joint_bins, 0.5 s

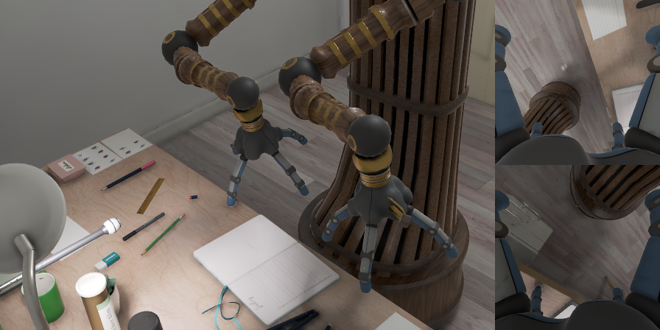R joints 41 59 -98 117 71 -99 -6, 477 -66 27, -21 3 -98, 12 99 0, 195, tips 0 -137 159, 138 0 162, 0 138 162, -140 0 161. L joints -45 62 87 112 -70 -95 131, 599 380 88, -4 15 -99, 96 27 0, 195, tips 0 136 159, 137 0 162, 0 -137 162, -137 0 162. Torso joints 270. Camera 1474 898 1030, -57 -59 -57, -67 73 -10

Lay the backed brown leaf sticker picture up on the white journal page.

129 127 127 133 128 126 132 255 128 128 128 128 128 128 128 128 128 129 128 128 128 128 128 128 128 128 128 255 128 128 128 128 128 128 128 128 128 128 128 128 128
